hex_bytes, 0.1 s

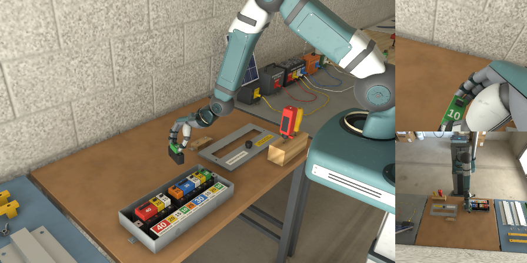R -61 635 999, -37 91 -21, -51 0 86, 39, tips 15 20 124, 21 73 125, 4 74 125. Base. Camera 1588, 1 50 86, 100 -2 0

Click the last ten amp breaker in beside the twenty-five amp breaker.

90B6D68078447FC762BFF800800800800800800800800800800800800
